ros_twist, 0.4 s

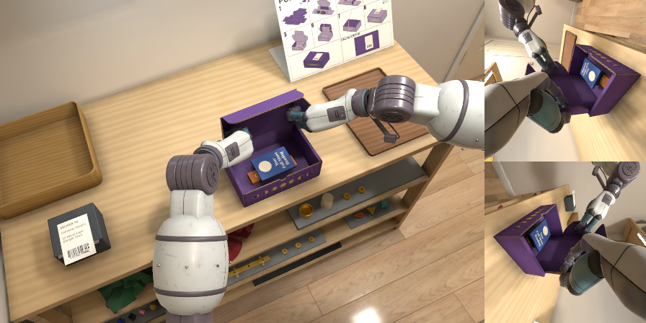R 774 -38 959, 76 0 -65, 1 100 2, 6, tips 23 47 150, 29 69 151, 6 79 153. L 772 199 965, 76 2 -65, -3 100 0, 0, tips 23 -50 149, 29 -68 152, 6 -73 153. Base. Camera 187 352 1808, 51 -17 -84, -39 -92 -5

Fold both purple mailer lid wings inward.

right_twist: {linear: {x: -0.011, y: 0.021, z: -0.003}, angular: {x: 0.01, y: -0.01, z: -0.12}}
right_gripper: {position: 0.000}
right_thumb: {thumb_x: 0.001, thumb_y: 0.017, thumb_z: -0.005}
right_index: {index_x: 0.000, index_y: -0.014, index_z: -0.003}
right_middle: {middle_x: 0.000, middle_y: -0.010, middle_z: -0.001}
left_twist: {linear: {x: -0.012, y: -0.022, z: -0.001}, angular: {x: 0.00, y: -0.02, z: 0.11}}
left_gripper: {position: 0.000}
left_thumb: {thumb_x: 0.000, thumb_y: -0.003, thumb_z: -0.001}
left_index: {index_x: -0.001, index_y: 0.009, index_z: -0.004}
left_middle: {middle_x: -0.001, middle_y: 0.004, middle_z: -0.001}
cmd_vel: {linear: {x: 0.000, y: 0.000}, angular: {z: 0.000}}
